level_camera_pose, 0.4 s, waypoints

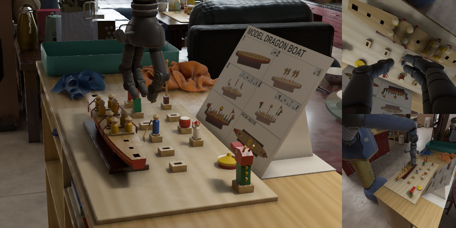R -51 368 1238, 2 100 0, -67 1 75, 24, tips 0 -24 176, 15 22 178, -15 23 178. Camera 525, 1 32 95, 100 -2 0
R487592559502600500433501575024t500500500i500500500m500500500

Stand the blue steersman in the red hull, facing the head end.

R490592564502600502494498600024
